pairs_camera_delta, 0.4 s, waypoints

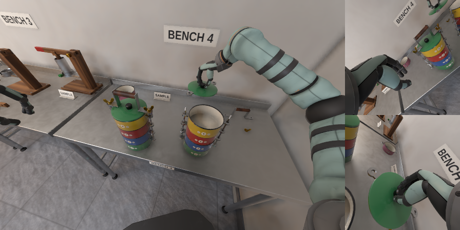R 133 -135 507, -3 70 72, -61 -58 54, 17, tips 13 22 104, 18 51 105, 4 51 105. L -356 1 269, 1 57 82, -23 80 -55, 18, tips 13 -24 104, 18 -54 105, 4 -54 105. Base. Camera 524, 3 -70 -71

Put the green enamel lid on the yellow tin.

R: position x=-3 y=+26 z=-71 rotation rx=-1.3 ry=+16.6 rz=+17.2 grip=-15 thumb thumb_x=+1 thumb_y=+12 thumb_z=-3 index index_x=-1 index_y=-8 index_z=-3 middle middle_x=+0 middle_y=-5 middle_z=-2 | L: position x=+0 y=+0 z=+0 grip=+1 thumb thumb_x=+0 thumb_y=+0 thumb_z=+0 index index_x=+0 index_y=+0 index_z=+0 | base forward=+0 left=+0 turn_left=+0.0
